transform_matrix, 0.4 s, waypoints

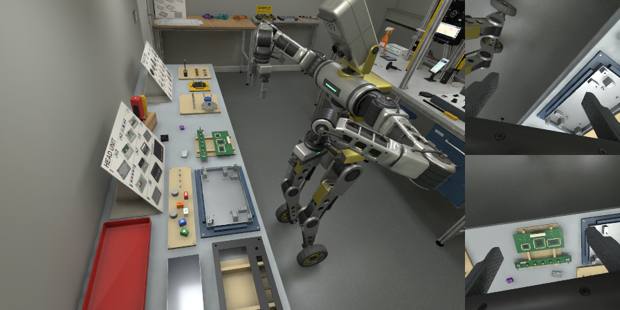R 383 -127 1178, 0 0 -100, 0 100 0, 110. L 368 301 1089, -1 -16 -99, 96 27 -5, 110. Base. Camera 780 815 1645, -23 -73 -64, -96 26 5
right matrix: -1.000 0.001 -0.001 0.383 0.001 1.000 0.001 -0.127 0.001 0.001 -1.000 1.178; gripper: 0.110
left matrix: -0.274 0.962 -0.011 0.368 0.950 0.269 -0.160 0.301 -0.151 -0.054 -0.987 1.089; gripper: 0.110
base: 0.000 0.000 0.000

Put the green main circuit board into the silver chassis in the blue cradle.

right matrix: -1.000 0.001 0.000 0.383 0.001 1.000 0.001 -0.127 0.000 0.001 -1.000 1.178
left matrix: 0.001 1.000 0.003 0.380 1.000 -0.001 0.002 0.290 0.002 0.003 -1.000 1.093
base: 0.001 0.000 0.001
